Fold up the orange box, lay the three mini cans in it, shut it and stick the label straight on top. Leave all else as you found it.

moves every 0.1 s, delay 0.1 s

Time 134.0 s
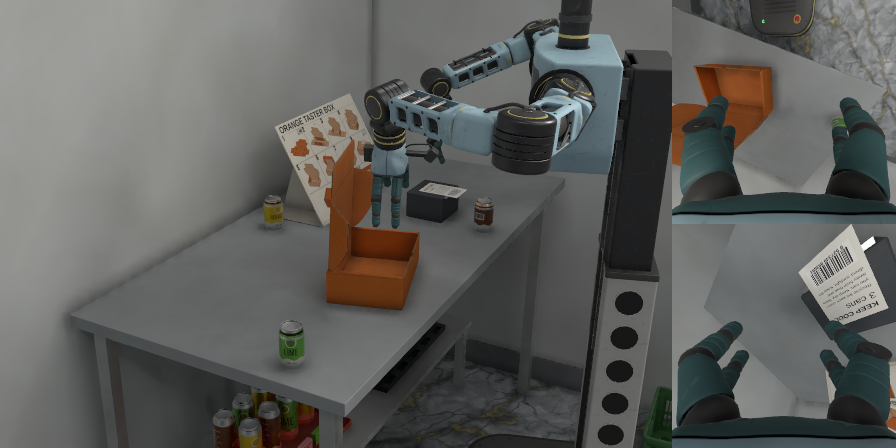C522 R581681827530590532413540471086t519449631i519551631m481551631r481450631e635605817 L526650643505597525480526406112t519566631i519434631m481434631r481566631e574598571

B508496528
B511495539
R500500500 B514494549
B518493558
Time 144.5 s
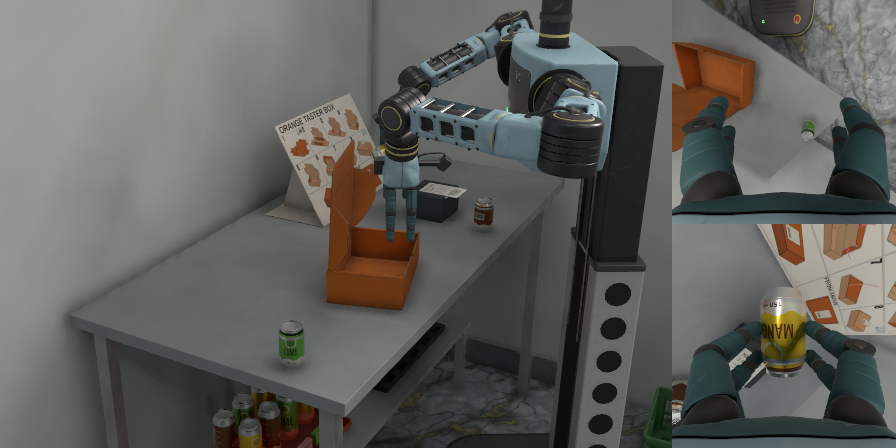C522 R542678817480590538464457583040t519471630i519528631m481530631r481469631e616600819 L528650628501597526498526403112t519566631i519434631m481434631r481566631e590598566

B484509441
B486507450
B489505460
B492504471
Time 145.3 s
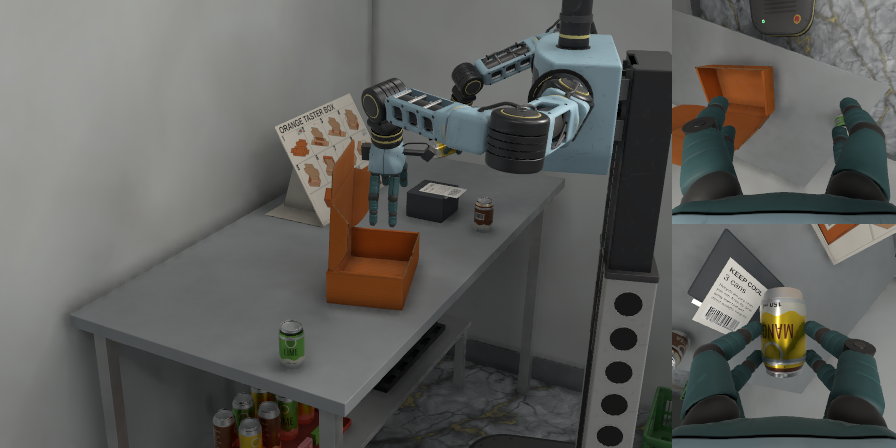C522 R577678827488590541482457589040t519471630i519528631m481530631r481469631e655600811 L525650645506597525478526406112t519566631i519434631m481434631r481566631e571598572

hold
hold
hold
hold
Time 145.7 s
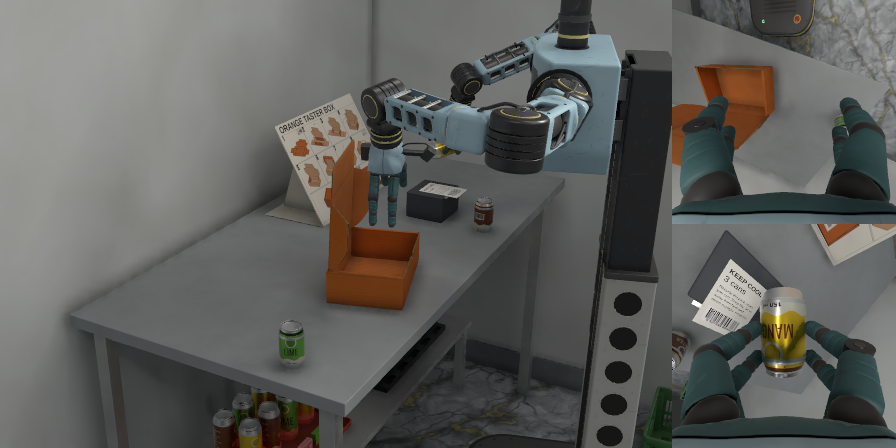C522 R577678827488590541482457589040t519471630i519528631m481530631r481469631e654600811 L525650645506597525478526406112t519566631i519434631m481434631r481566631e571598572

hold
R487504476499502500500
R474509453498504501500
R465513433496505501500
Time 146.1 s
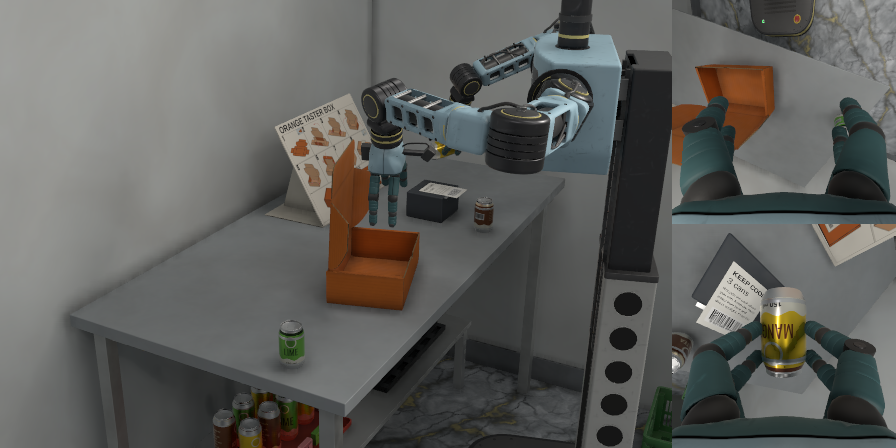C522 R575678824488591541483458589040t519471630i519528631m481530631r481469631e653600812 L526650645506597525478526406112t519566631i519434631m481434631r481566631e571598572

R464514427496505502500
R467513424495505503500
R470512423495505504500
R472510422495504504500e431522496
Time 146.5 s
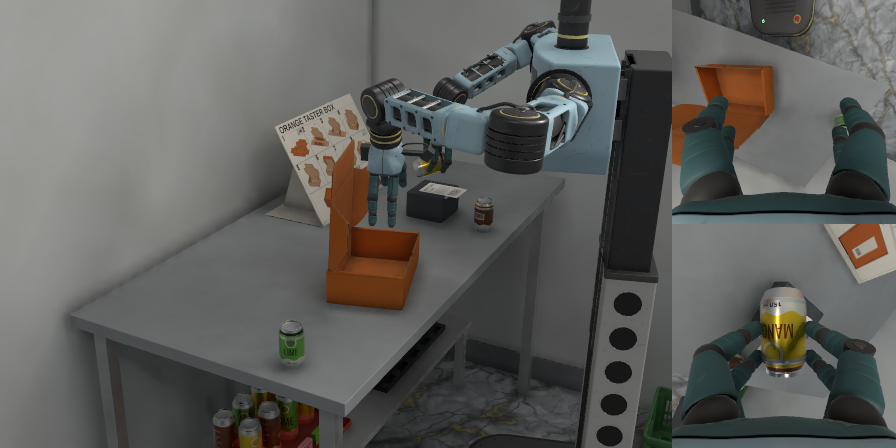C522 R563683800489592538489461592040t519471630i519528631m481530631r481469631e634606816 L525650645506597525478526406112t519566631i519434631m481434631r481566631e571598572

R473508422495504505500e429521489
R473506422496503506500
R473504422496502506500
R472504422496502507500
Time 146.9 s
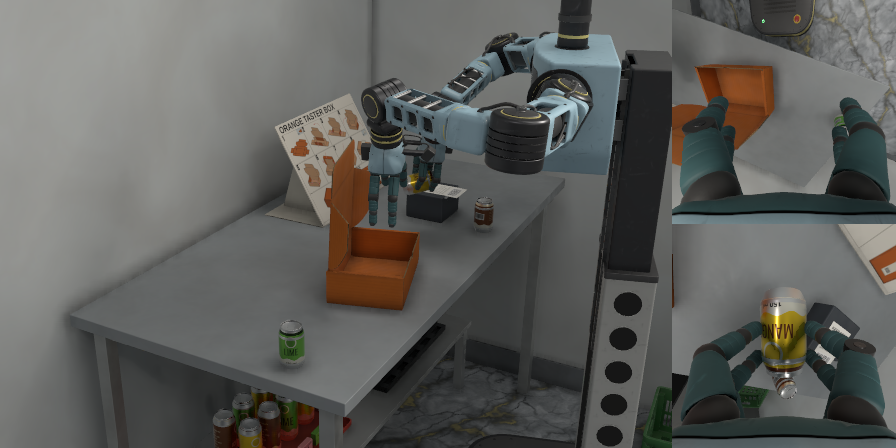C522 R554686774486593534496465594040t519471630i519528631m481530631r481469631e611614814 L525650645506597525478526406112t519566631i519434631m481434631r481566631e571598572

R471504422495501508500e437523461
R469507423495501509500e441522455
R467510426495501510500e447521451
R465516433496500510500e457522451
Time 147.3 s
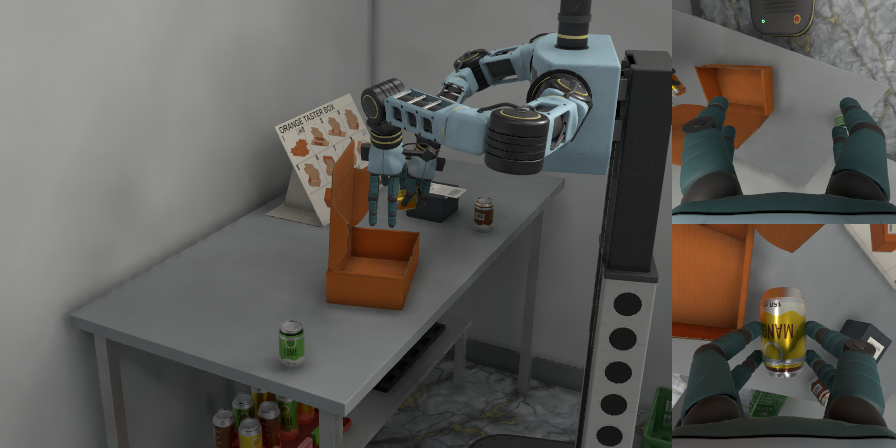C522 R544689748479593530500469595040t519471630i519528631m481530631r481469631e589622802 L525650644506597525478526406112t519566631i519434631m481434631r481566631e571598572

R464523442496500511500
R464533457496499512500e485532460
R464542473497499512500e500540468
R472549489497499510500e514545477
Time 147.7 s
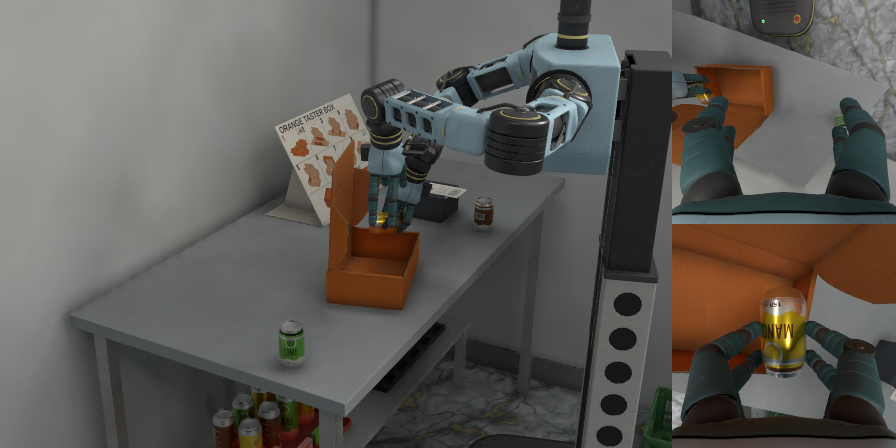C522 R531697728468591527504473596040t519471630i519528631m481530631r481469631e577630785 L525650644506597525478526406112t519566631i519434631m481434631r481566631e571598572

R481551500498500507500e520542483
R490546504e521535488
R496538505e519528489
R499528504500499502500e515521492
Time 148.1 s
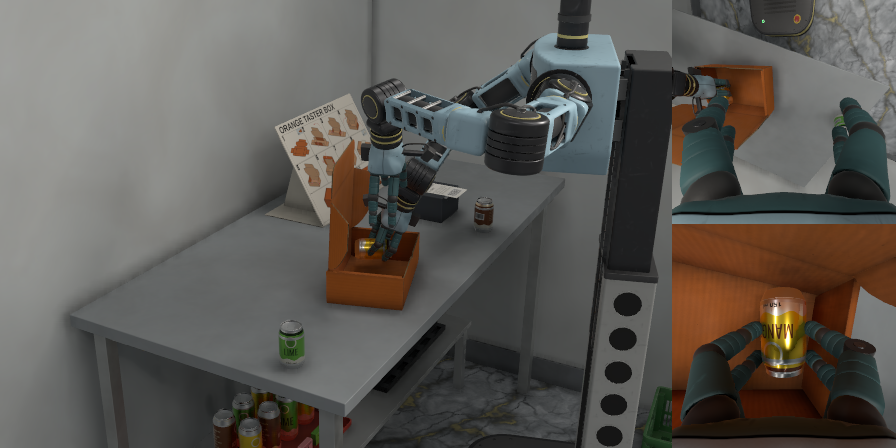C522 R524713726462589525506476597040t519471630i519528631m481530631r481469631e581644778 L525650644506597525478526406112t519566631i519434631m481434631r481566631e571598572

R500520503e512515494
R501511503
R501505503
hold
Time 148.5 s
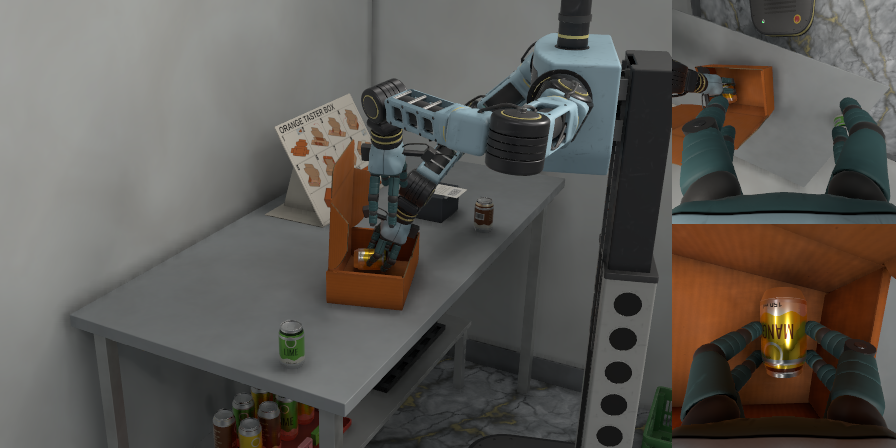C522 R524719727461588525506476597041t519471630i519528631m481531631r481469631e586649775 L525650644506597525478526406112t519566631i519434631m481434631r481566631e571598572

hold
hold
R501503502e514514494
Re527527487
R501503502e538536479
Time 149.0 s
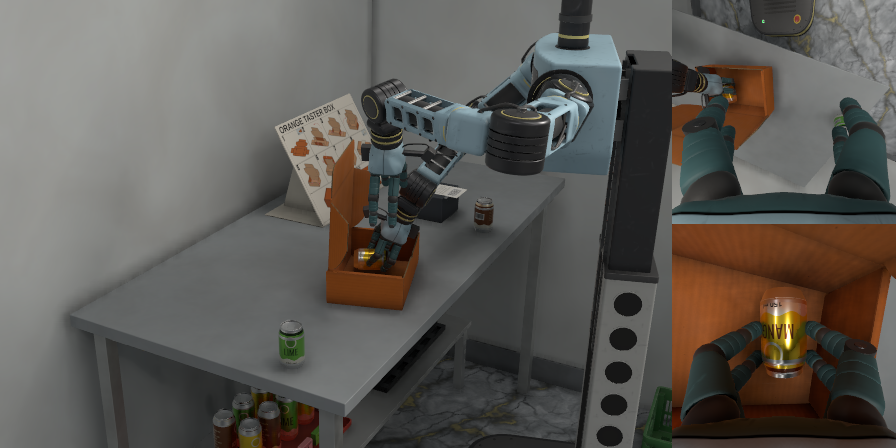C522 R524719727460588525506476597041t519471630i519528631m481531631r481470631e586650775 L525650644506597525478526406112t519566631i519434631m481434631r481566631e571598572

Re542537472
Re542534465
R501503502e542530459
Re540525453
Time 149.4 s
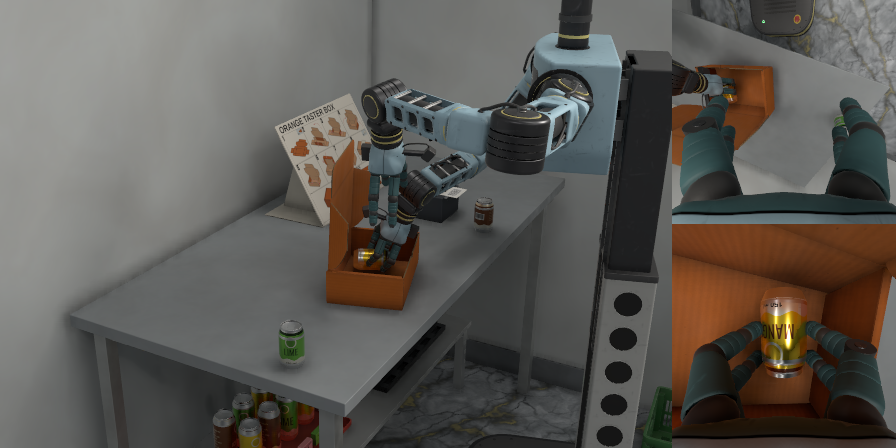C522 R524719727461589524506476597041t519472630i519529631m481531631r481470631e599662767 L525650644506597525478526406112t519566631i519434631m481434631r481566631e571598572

Re538520448
Re535514443
Ri500485497r500516497e532507439
R503504503t500504499i500493499m500492499r500508499e524502450
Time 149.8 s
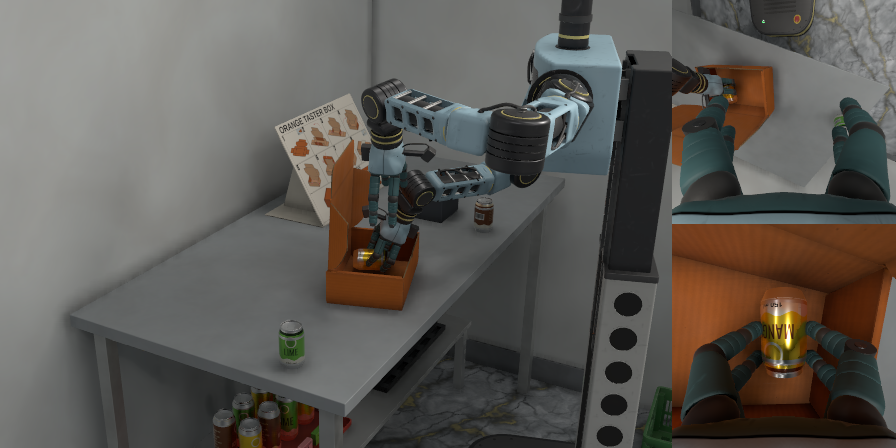C522 R524719726461589524506476597041t519472630i519529631m481531631r481470631e612669751 L525650644506597525478526406112t519566631i519434631m481434631r481566631e571598572

R504504503t500499500i500501500m500501500r500499500e514500472
R505503503t500498500i500502500m500502500r500498500e506500492
R504501503t500496500i500504500m500504500r500496500
R505492500t500488500i500511500m500511500r500489500
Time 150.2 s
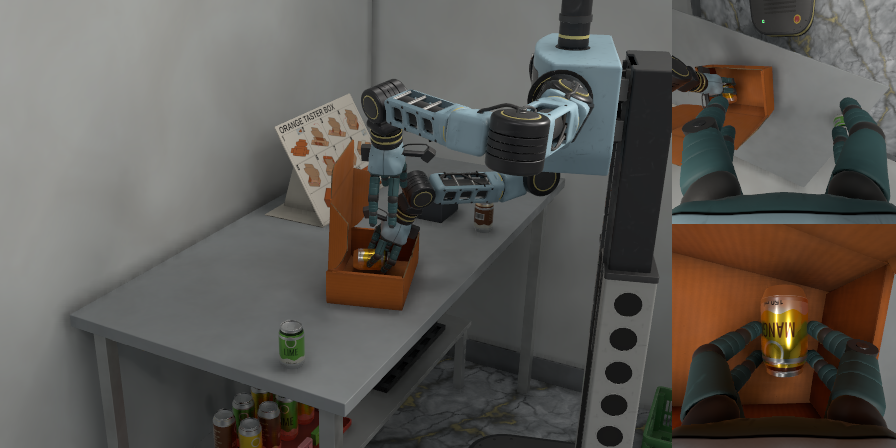C522 R524719727461589524506476597045t519470630i519531631m481532631r481469631e618670739 L525650644506597525478526406112t519566631i519434631m481434631r481566631e571598572

R509481496t500476500i500522500m500518500r500481500
R511466491t500481500i500518500
R512453489t500491500i500511500
R513445493502496498500i500503500
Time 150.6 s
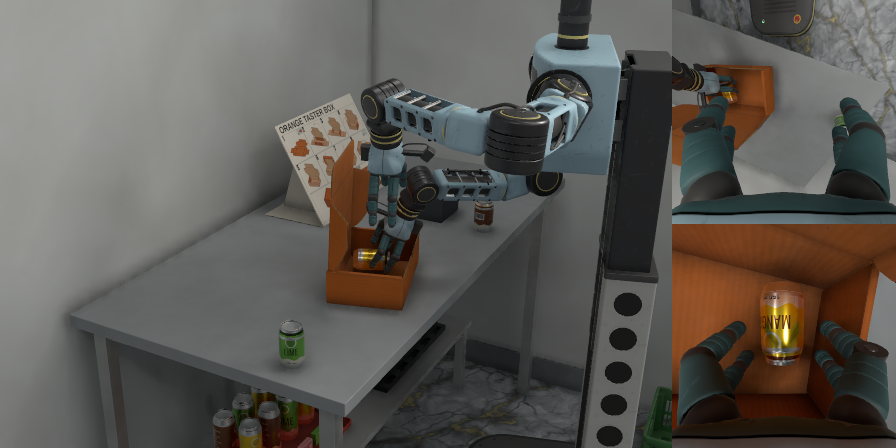C522 R526714726461589525506476597082t519450631i519548631m481547631r481453631e620670738 L525650644506597525478526406112t519566631i519434631m481434631r481566631e571598572

R516443501506490496500
R522450511511482493500
R530460518517474491500
R539475523523468489500
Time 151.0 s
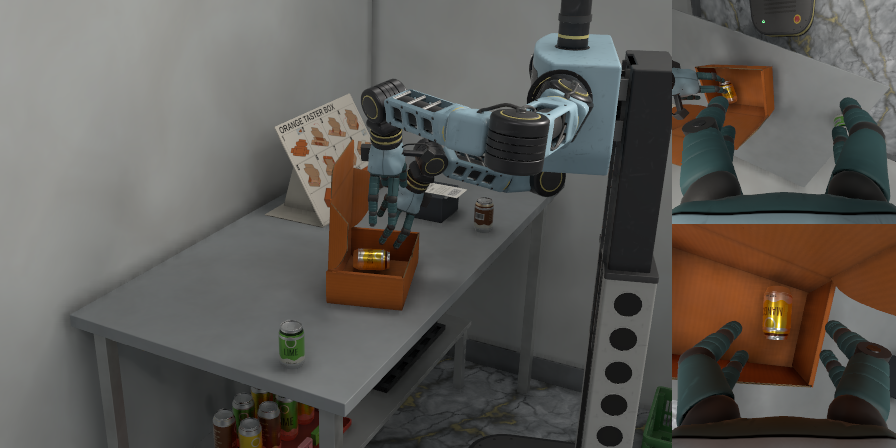C522 R531696725461588525496471596086t519449631i519551631m481550631r481449631e621670738 L525650644506597525478526406112t519566631i519434631m481434631r481566631e571598572

R548490524529464490500
R556505525533462491500
R562516525536460493500
R567524527538460495500
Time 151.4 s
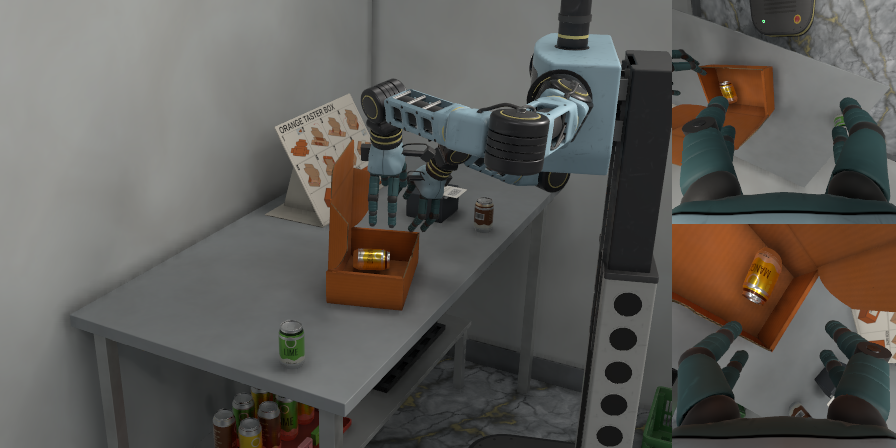C522 R545691732458583536459447574086t519449631i519551631m481551631r481449631e629671752 L525650644506597525478526406112t519566631i519434631m481434631r481566631e571598572

R571527529539460497500
R573528532539460498500
R574525533538460499500
R573521536537461499500
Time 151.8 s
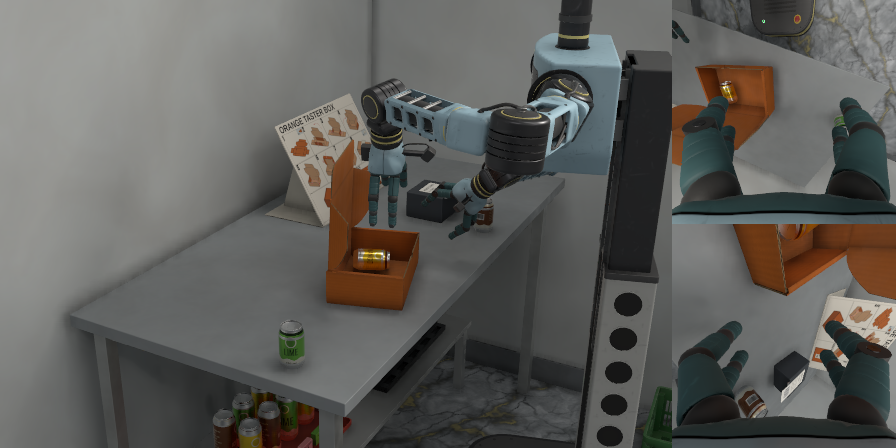C522 R567698742441566546434427520086t519449631i519551631m481551631r481449631e646662778 L525650644506597525478526406112t519566631i519434631m481434631r481566631e571598572

R573516539537461499500
R571511543537462498500
R570506546538463496500
R566502549539464494500
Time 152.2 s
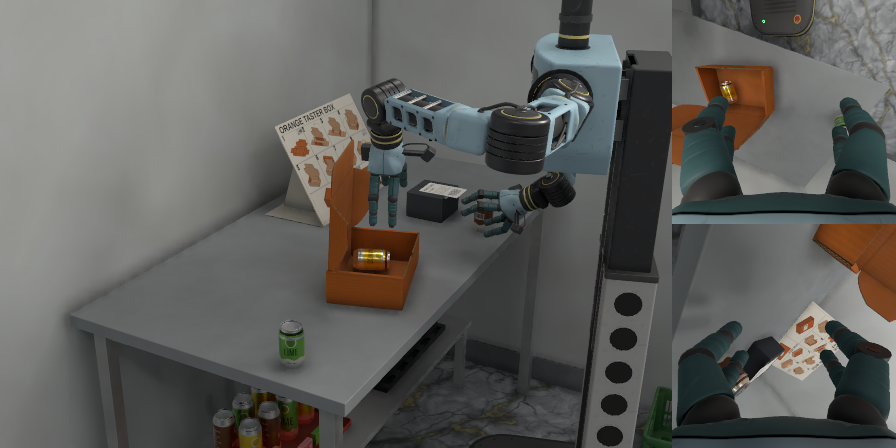C522 R590704755421547539439432459086t519449631i519551631m481551631r481449631e654642798 L525650644506597525478526406112t519566631i519434631m481434631r481566631e571598572

R562498553541465492500
R556496558543467490500
R548497561545469488500
R535498551537477490500
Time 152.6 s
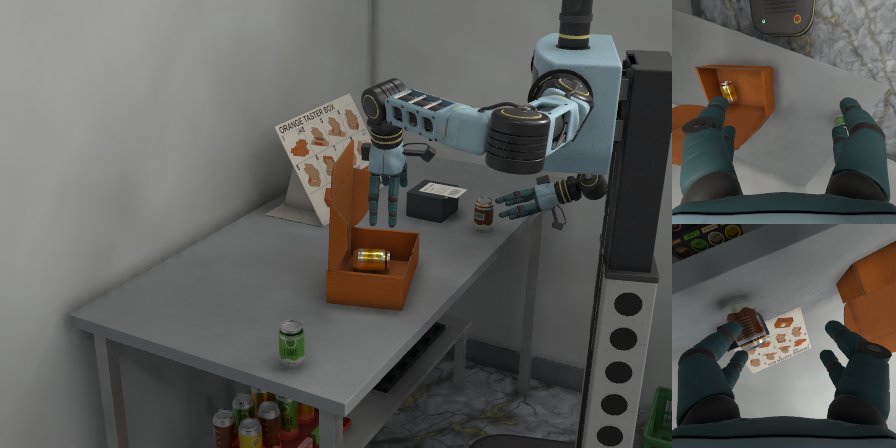C522 R611704772411540523463467413086t519449631i519551631m481551631r481449631e652625808 L525650644506597525478526406112t519566631i519434631m481434631r481566631e571598572

R519499532523487493500
hold
R501500503
hold
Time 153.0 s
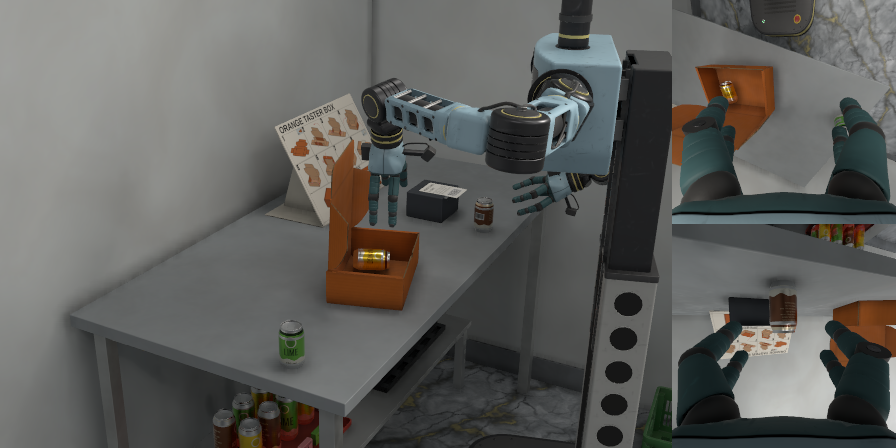C522 R620703785410541517481500402086t519449631i519551631m481551631r481449631e649617812 L525650645506597525478526406112t519566631i519434631m481434631r481566631e571598572

hold
hold
hold
hold
R500500500
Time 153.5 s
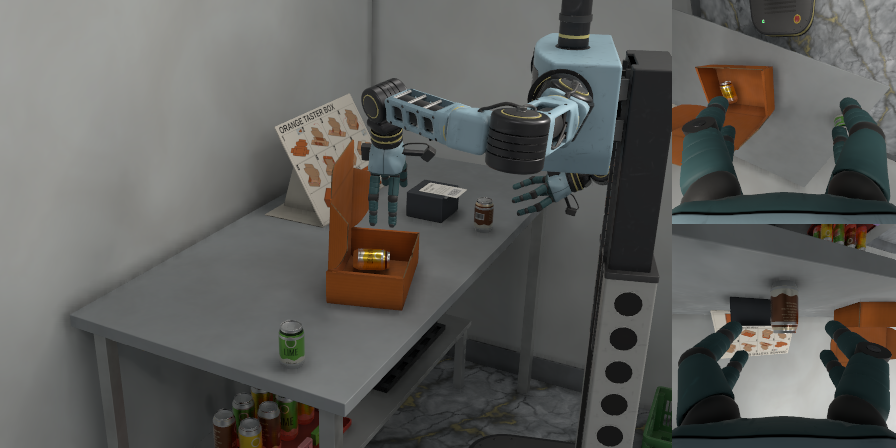C522 R620704785411541518480500402086t519449631i519551631m481551631r481449631e650617812 L525650644506597525478526406112t519566631i519434631m481434631r481566631e571598572

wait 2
R484507503t500506500i500496500m500494500r500505500
R469514506
R459518508t500506500i500496500r500505500
R460518509t500506500i500496500m500494500r500505500
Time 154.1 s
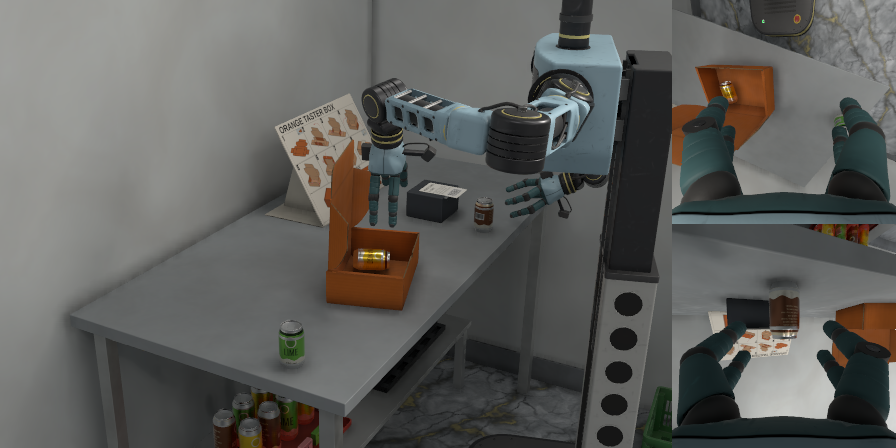C522 R614706786410541518480500402078t519454631i519548631m481546631r481453631e649618812 L526650644506597525478526406112t519566631i519434631m481434631r481566631e571598572

R465515507500500500500t500506500i500496500m500494500r500505500
R471513506t500505500i500495500m500494500r500505500
R477510505t500505500i500495500m500495500r500505500
R482508504t500505500i500495500m500495500r500505500
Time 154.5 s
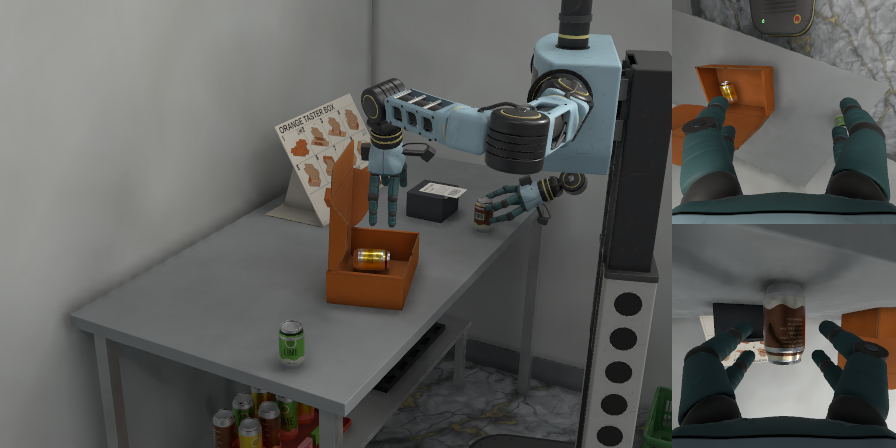C522 R602712788410540518480500402067t519460631i519544631m481540631r481458631e648620811 L525650645506597525478526406112t519566631i519434631m481434631r481566631e571598572

R489505502t500505500i500495500m500495500r500505500
Rt500505500i500495500m500495500r500505500
R499500500t500505500i500495500m500495500r500505500
Rt500505500i500495500m500495500r500505500
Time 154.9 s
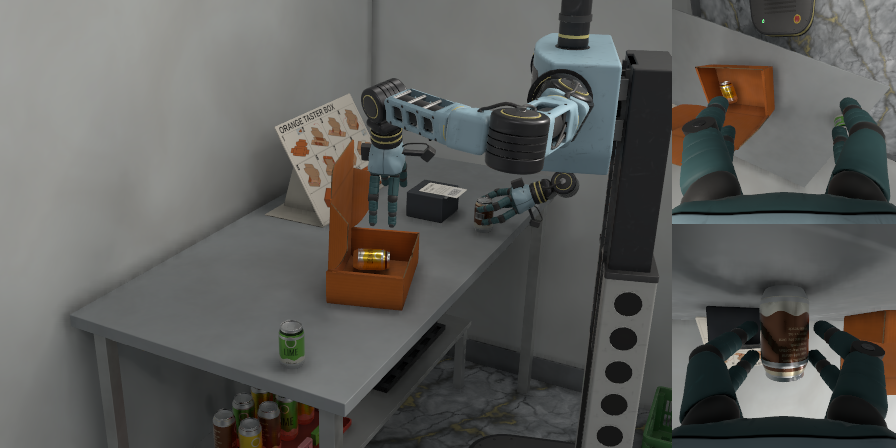C522 R598713789410541518480500402055t519466631i519538631m481535631r481463631e648622811 L525650645506597525478526406112t519566631i519434631m481434631r481566631e571598572

Rt500505500i500495500m500495500r500505500
Rt500502500i500495500m500495500r500505500
Rt500499500i500495500m500500501r500505500
Ri500500499m500501500r500505500
